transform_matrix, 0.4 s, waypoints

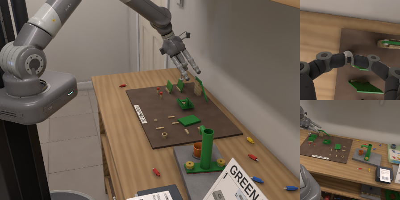R 457 625 103, 36 23 -90, 63 -77 5, 9, tips 0 -19 157, 30 117 164, 0 14 159, -30 115 165. Camera 818 -793 675, -31 83 -46, 94 35 0
matrix: 0.686 0.634 0.358 0.457 0.591 -0.772 0.233 0.625 0.424 0.051 -0.904 0.103; gripper: 0.009; thumb: 0.000 -0.019 0.157; index: 0.030 0.117 0.164; middle: 0.000 0.014 0.159; ring: -0.030 0.115 0.165

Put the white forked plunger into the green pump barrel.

matrix: 0.686 0.634 0.357 0.457 0.592 -0.772 0.233 0.625 0.423 0.052 -0.904 0.113; gripper: 0.000; thumb: 0.000 -0.015 0.155; index: 0.030 0.109 0.170; middle: 0.000 0.008 0.156; ring: -0.030 0.105 0.171
